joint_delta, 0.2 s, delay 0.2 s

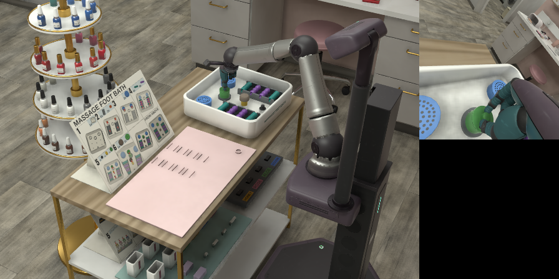R joints 35 37 23 80 -53 43 65, 630 -261 89, 0 -1 -100, 61 -79 0, 3, tips 15 35 124, 16 61 125, 7 45 65, -10 42 58, -21 41 53. Torso joints 548. Base. Camera -449 1700 1474, 41 -69 -60, -86 -51 0

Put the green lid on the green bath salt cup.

R496507494502494493508497t501513496i502487496m500500498r500501498l500501498 B500500500
